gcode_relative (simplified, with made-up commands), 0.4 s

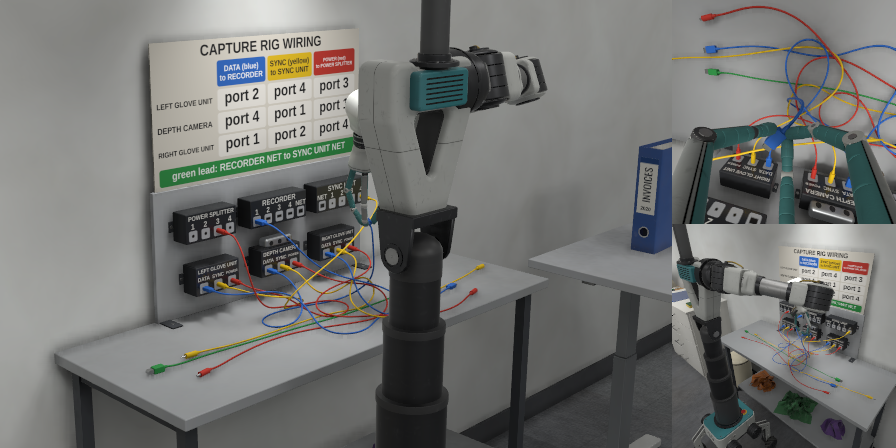R 429 -331 208, 15 -19 -97, 39 91 -12, 9, tips 0 -16 199, 6 5 196, -5 8 198. Base. Camera -1193 1428 843, 68 -69 -26, -71 -70 1

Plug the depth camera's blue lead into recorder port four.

G91 G1 X28.1 Y52.0 Z14.9 A1.3 B0.2 C16.3 S0.0
